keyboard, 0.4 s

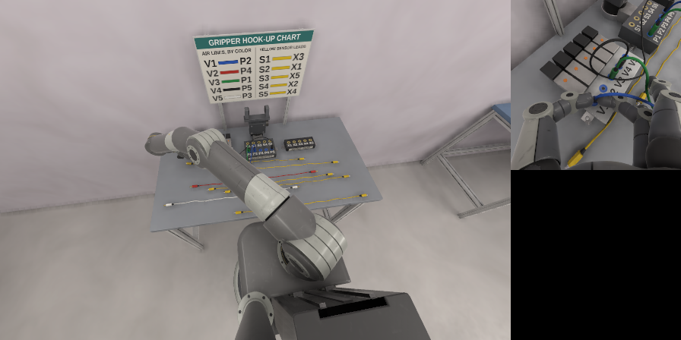R -284 846 638, 54 73 42, 65 -4 -76, 5, tips 0 -16 158, 30 94 176, 0 12 161, -30 93 177. Base. Camera 1763, 0 86 52, 100 0 0

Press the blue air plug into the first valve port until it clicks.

> x1 thumb 0 -12 4 index 0 22 -13 middle 0 19 7 ring 0 22 -13
